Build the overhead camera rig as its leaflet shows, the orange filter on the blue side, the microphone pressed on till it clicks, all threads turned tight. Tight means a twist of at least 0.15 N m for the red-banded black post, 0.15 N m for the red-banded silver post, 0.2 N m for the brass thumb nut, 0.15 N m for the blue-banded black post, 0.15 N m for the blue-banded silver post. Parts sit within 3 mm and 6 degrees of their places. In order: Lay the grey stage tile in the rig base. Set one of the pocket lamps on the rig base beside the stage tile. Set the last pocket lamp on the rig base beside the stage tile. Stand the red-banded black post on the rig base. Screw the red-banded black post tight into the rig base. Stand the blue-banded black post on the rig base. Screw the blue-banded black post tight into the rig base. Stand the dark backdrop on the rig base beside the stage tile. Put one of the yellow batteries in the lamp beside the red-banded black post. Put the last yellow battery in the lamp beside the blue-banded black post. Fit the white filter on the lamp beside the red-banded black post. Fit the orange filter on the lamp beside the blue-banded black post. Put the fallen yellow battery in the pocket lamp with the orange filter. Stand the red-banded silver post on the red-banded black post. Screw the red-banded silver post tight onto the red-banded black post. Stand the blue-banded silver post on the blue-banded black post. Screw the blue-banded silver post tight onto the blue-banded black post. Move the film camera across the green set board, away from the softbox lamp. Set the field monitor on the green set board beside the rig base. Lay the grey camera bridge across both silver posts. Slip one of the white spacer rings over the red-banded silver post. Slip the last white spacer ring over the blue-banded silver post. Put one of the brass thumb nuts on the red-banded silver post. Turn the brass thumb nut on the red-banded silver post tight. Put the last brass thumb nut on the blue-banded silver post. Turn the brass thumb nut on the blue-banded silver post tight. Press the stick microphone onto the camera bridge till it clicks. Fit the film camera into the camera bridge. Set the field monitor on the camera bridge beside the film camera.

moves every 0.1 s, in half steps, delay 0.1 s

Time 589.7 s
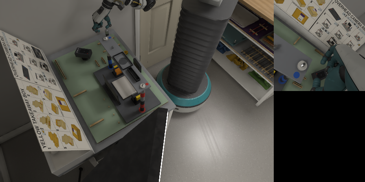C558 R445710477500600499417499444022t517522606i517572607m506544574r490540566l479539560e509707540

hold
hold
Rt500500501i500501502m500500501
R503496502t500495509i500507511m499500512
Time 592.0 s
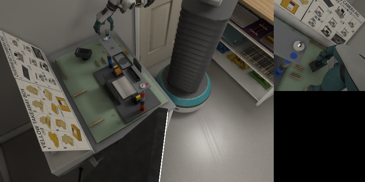C558 R447722489497600497411496455060t515511625i524585626m506587625r490540566l479539560e510713559

R547596530506476495500t500502500i500496500m500495500
R549596524505470494500t500501500i500499500m500499500
R551596523504468495500t500505499i500496499m500497499r500500498l500500498
R553596522502466497500t500501500i500499500r499500500l500499500
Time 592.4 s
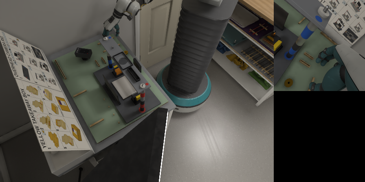C558 R455742495500600501418500442048t515516625i524578626m506579626r490540566l479539560e515716576

R555594521500464497500t501505500i500497500m500496500r500500499l500500499
R554592518498464499500t500499500i500500501m500499500r500500501l500500501
R552588517497466500500r500500501
R545574513496472502500i500501500m500501500
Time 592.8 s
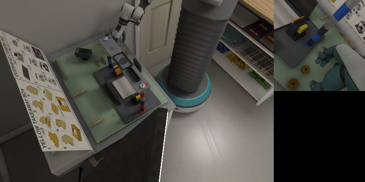C558 R466761500501600502435502424042t515519624i524576625m506576625r490540565l479539559e522719586

R536558512496478502500
R521530505497486500500
hold
R501498498
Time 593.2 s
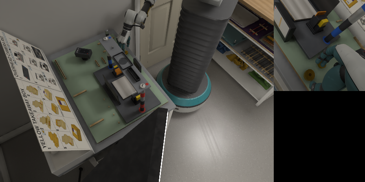C558 R473774502500600500448500415045t515517624i524577626m506577625r490540566l479539560e528721591

hold
R501498498
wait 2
R500498497
hold
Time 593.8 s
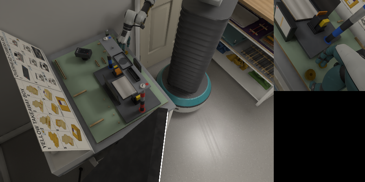C558 R473774502500600500448500414045t515517624i524577626m506577625r490540566l479539560e528721591

hold
R502498497
hold
hold
